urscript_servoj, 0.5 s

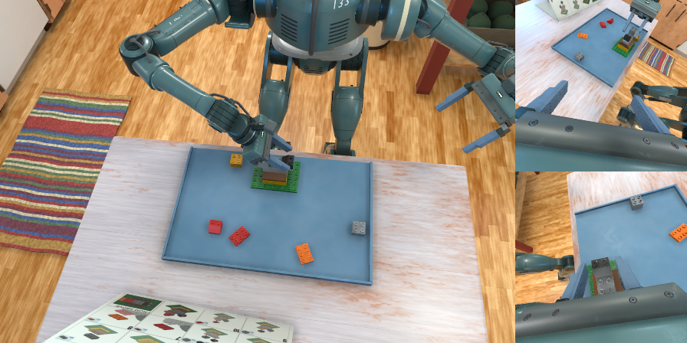R joints 87 42 -88 103 -68 55 -38, 450 -28 872, -2 68 -74, 100 3 -1, 48. L joints 12 61 28 111 -70 100 -35, 380 348 977, 33 -69 -64, -90 -44 1, 110. Torso joints 261. Base. Camera 974 49 1735, -48 -14 -87, -18 98 -6
servoj([1.5106, 0.7348, -1.5294, 1.8049, -1.1801, 0.9599, -0.6622]) # right
rq_move(145) # right
servoj([0.2148, 1.0585, 0.4870, 1.9371, -1.2137, 1.7386, -0.6157]) # left
rq_move(0) # left
set_torso([0.261])
set_base([0.000, 0.000, 0.0000])

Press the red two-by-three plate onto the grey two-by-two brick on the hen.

servoj([1.5221, 0.7597, -1.5160, 1.6584, -1.2313, 0.9052, -0.5439]) # right
rq_move(105) # right
